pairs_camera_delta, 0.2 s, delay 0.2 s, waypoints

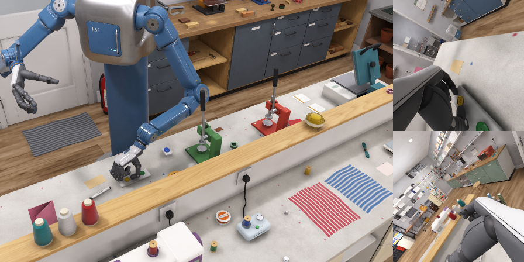R -661 -165 1719, 91 42 -2, -33 69 -65, 136, tips 21 -16 175, 30 148 177, 6 149 178, -18 150 173, -40 147 146. L -356 255 2035, 5 96 27, 96 -12 24, 20, tips 24 -38 155, 24 -96 157, 9 -62 100, -14 -58 88, -30 -56 79. Camera 1486, 7 -79 -61

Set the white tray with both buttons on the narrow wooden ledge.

R: position x=+0 y=+0 z=+0 rotation rx=-0.1 ry=+0.0 rz=+0.0 thumb thumb_x=+0 thumb_y=+0 thumb_z=+0 | L: position x=+0 y=+0 z=+0 rotation rx=+0.3 ry=-0.1 rz=+0.1 grip=-1 thumb thumb_x=+0 thumb_y=+1 thumb_z=+0 index index_x=+0 index_y=+1 index_z=+0 middle middle_x=+0 middle_y=+0 middle_z=+4 ring ring_x=+0 ring_y=+1 ring_z=+4 little little_x=+1 little_y=+1 little_z=+3
